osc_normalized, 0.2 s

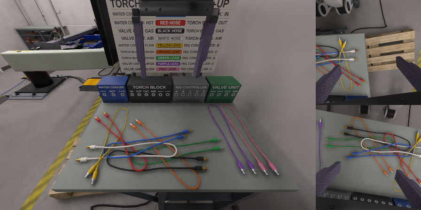R 438 -43 358, 0 0 -100, 0 100 0, 128. L 299 427 325, 15 -11 -98, -4 99 -12, 128. Base. Head -2 41. Camera 154 -2 489, 76 -2 -65, -3 -100 0

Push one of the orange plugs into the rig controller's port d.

[0.000, 0.000, 0.000, 0.000, 0.000, 0.000, -1.00, -0.020, 0.038, -0.153, -0.057, -0.016, -0.102, -1.00, 0.000, 0.000, 0.000, 0.000, 0.000]
